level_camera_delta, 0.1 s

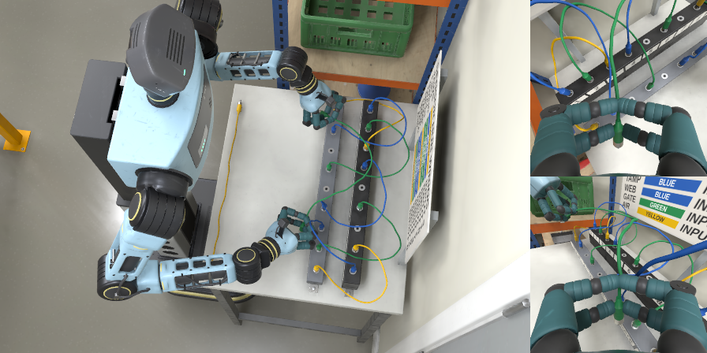R 37 1678 475, 68 38 63, 71 -13 -69, 0, tips 19 -5 106, 19 6 106, -19 11 107, -19 -11 107. L 106 1687 751, 47 81 -35, -69 10 -72, 0, tips 19 3 106, 19 -6 106, -19 -11 107, -19 11 107. Base. Camera 1849, -4 94 33, 100 4 0

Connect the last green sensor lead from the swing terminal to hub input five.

R539490520510515491500t500511489i500483482m500481482r500520481 L517497489490484486500t500489490i500517483m500520483r500480482 B500500500
